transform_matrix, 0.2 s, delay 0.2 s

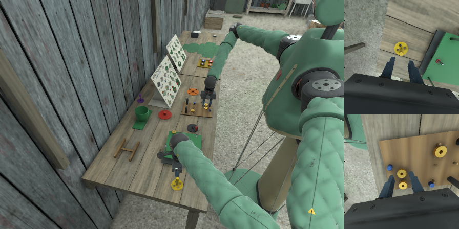R 483 -290 51, 0 0 -100, 97 22 0, 40. L 566 395 141, 0 -1 -100, 9 -100 1, 36. Base. Camera 484 890 944, 17 -73 -66, -97 -24 2
right matrix: -0.223 0.975 0.000 0.483 0.975 0.223 0.002 -0.290 0.002 0.000 -1.000 0.051; gripper: 0.040
left matrix: 0.996 0.093 0.002 0.566 0.093 -0.996 -0.006 0.395 0.002 0.006 -1.000 0.141; gripper: 0.036
base: 0.000 0.000 0.000

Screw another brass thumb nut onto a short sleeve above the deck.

right matrix: -0.223 0.975 -0.001 0.483 0.975 0.223 0.002 -0.290 0.002 0.000 -1.000 0.026
left matrix: 0.996 0.093 0.002 0.566 0.093 -0.996 -0.006 0.396 0.002 0.006 -1.000 0.140
